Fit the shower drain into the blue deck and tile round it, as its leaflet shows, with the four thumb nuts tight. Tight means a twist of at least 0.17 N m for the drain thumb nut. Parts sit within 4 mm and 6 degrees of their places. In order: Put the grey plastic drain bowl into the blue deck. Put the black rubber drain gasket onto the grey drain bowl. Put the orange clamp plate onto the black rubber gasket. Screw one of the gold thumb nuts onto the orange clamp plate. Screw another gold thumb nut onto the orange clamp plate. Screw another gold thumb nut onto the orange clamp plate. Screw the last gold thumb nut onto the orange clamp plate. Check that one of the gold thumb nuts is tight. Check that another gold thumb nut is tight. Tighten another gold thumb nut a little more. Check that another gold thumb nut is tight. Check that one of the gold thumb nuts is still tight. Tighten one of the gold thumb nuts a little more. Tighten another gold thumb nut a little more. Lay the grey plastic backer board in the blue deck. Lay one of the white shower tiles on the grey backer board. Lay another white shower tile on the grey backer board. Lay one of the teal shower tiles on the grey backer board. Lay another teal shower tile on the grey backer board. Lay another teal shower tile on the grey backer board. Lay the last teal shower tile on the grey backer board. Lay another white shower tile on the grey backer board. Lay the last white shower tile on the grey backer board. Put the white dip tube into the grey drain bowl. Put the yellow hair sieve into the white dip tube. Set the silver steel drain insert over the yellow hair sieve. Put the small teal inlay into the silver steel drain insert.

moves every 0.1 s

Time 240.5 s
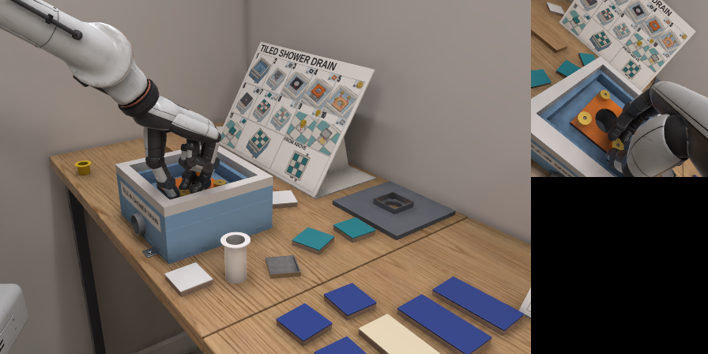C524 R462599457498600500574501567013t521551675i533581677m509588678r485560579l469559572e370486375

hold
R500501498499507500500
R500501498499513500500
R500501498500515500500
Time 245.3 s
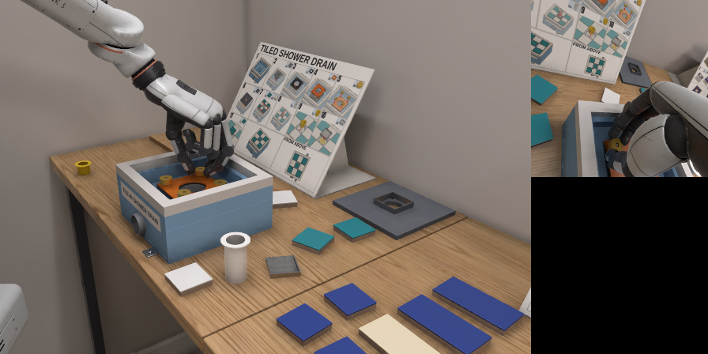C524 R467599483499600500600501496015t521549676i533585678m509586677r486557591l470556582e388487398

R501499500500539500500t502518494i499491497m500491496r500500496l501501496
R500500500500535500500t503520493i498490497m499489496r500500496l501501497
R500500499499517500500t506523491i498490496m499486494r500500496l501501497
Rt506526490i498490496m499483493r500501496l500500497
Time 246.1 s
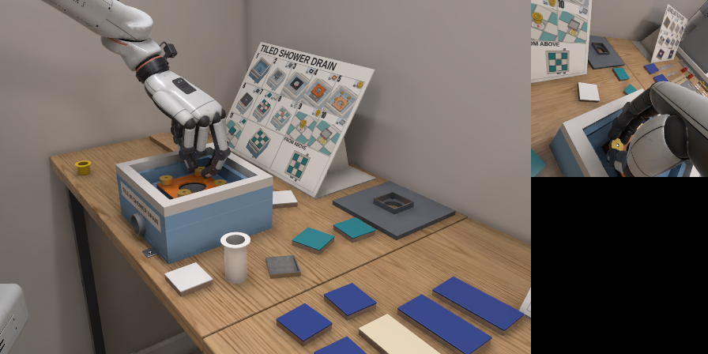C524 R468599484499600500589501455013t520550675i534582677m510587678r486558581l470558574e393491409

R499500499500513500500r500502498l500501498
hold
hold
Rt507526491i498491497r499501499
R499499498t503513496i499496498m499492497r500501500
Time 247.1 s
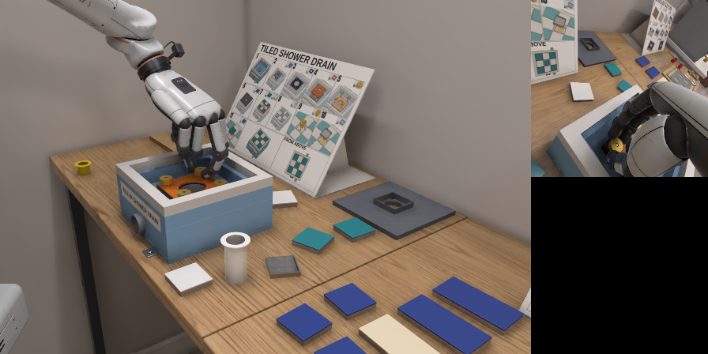C524 R468599484500600500585500447018t519548675i534584677m509590678r486559580l469559572e394492412

hold
R500498499m500500499
R500492499i500500499
R501485497500502500500
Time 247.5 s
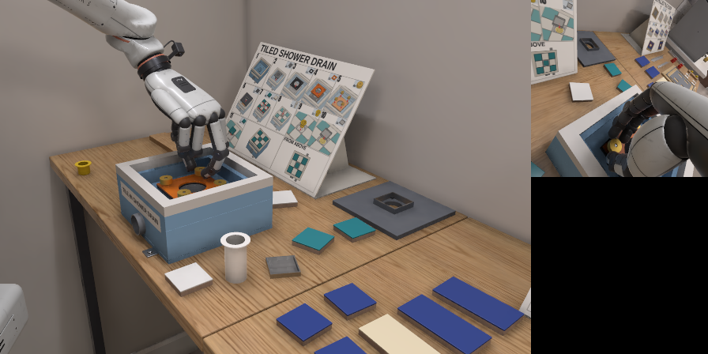C524 R468598483500600500585500447021t519546675i534585677m509590678r486559580l469559572e394491412

R506486490500511500500i500501500r500500502l500499502
R512493482500519500500t501498500i500503501r501499503l500498505
R514498480500524501500t502497501i500504502r501498508l500498504
R513499481499526501500i500503501r500499506l501498508
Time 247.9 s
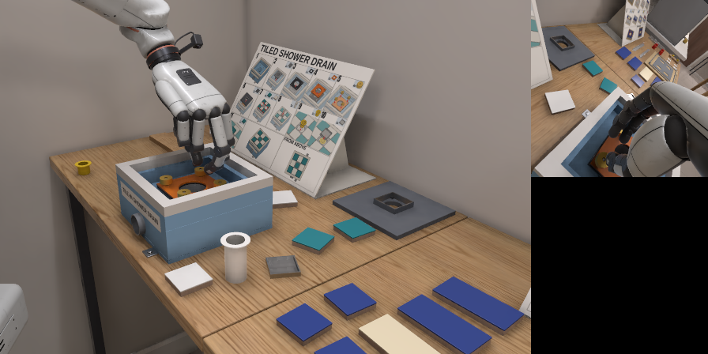C524 R472594478499600501569501428023t520545676i534588677m509590677r487558584l469557576e397493413

R512500481499527500500r499499504
R512501481499525500500i500501500r499500503l500500504
R511503483499520500500r500500503l500500503
R510507486499514500500r500500503
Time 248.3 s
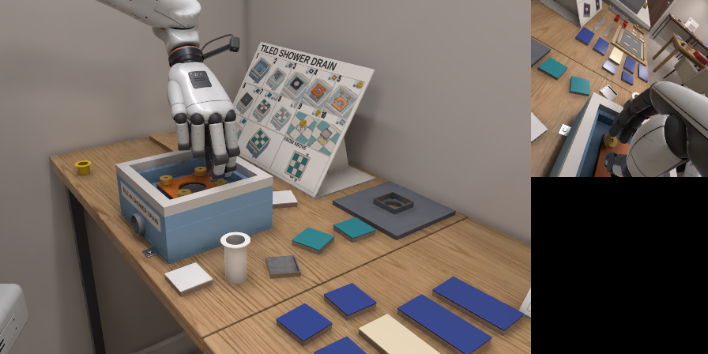C524 R477594470500600500539500408026t521543676i534590678m509590677r486557589l469556582e404496418

R505510492500507500500r500500503
R501510496r500500503l501499501
R499507499
hold
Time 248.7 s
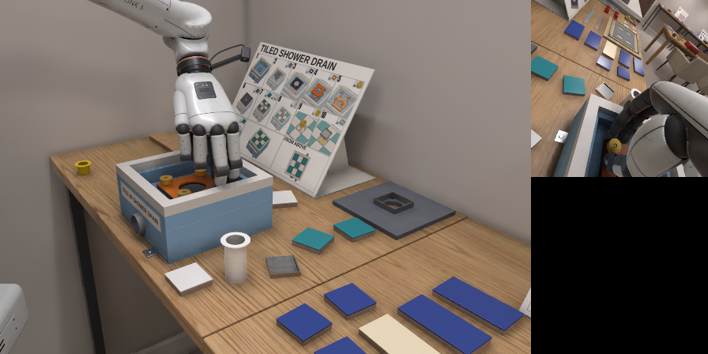C524 R479598468500600500533500406026t521543676i534590678m509590677r486557593l470555584e406498419

Rm500501501
hold
Rt501502500i500497500m500499501
R500500498t501508500i500492500m500493500
R500502498499500501500t500505500i500495500m500496500
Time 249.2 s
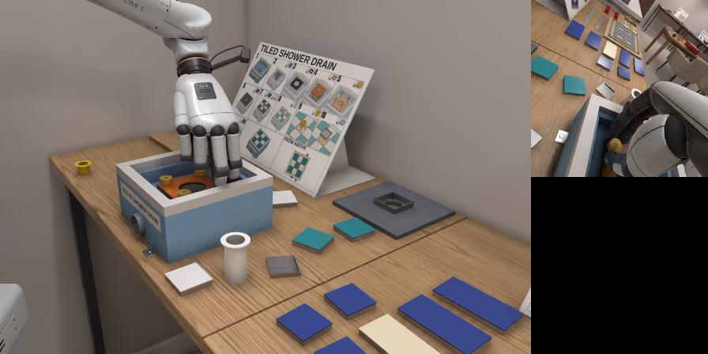C524 R479599468499600500533500406018t521547677i534585678m509587678r486557593l470555584e406498419

R500501499t501508498i499497499m500495498r500500499l500501499
R500500500500504500500t502518494i498494497m499492496r500500496l501501497
R500500499500525499500t503529489i498488495m499486493l501501496
R500499498500543500500t503529489i498487495r500500496l501501496
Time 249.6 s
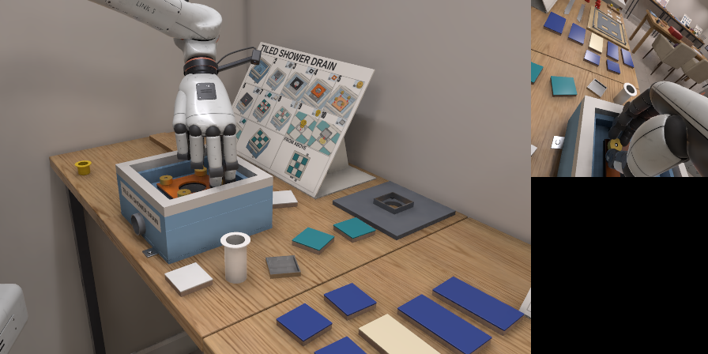C524 R479599468500600499509499400013t520550676i534583677m508584677r486557590l470556581e409500422

R501500499500532501500t504529489i498487496m500487495r500500496l501501496
R500499498500512501500r499500496
R499499498m499486494r499501496l500501497
Rt508528489r500501496l500501497
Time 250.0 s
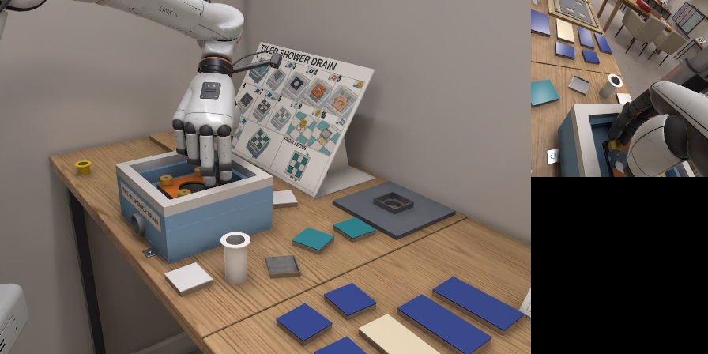C524 R479599468499600499489499401012t518550675i534582677m508585677r486557585l470558577e415505426

R499499499500504500500
R499499498500524500500t509529489r500501496l500501497
R499500498500542500500
R500500498500533500500
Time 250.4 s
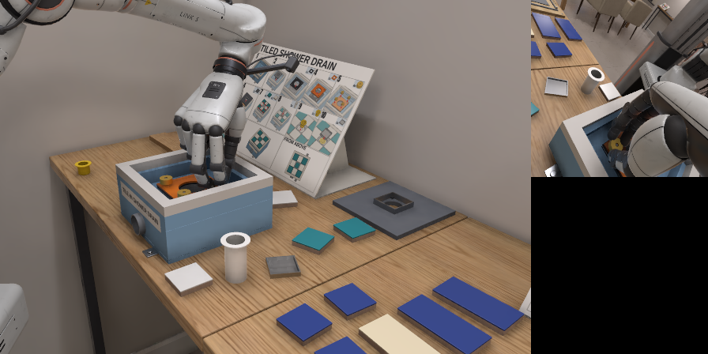C524 R480599468499600499453499412011t517551675i534582677m508585677r486558581l469559574e421510427

R499499498500513500500t510528489r499502499l500501498
R498499499
hold
R498499499501504500500t513528490r500502499
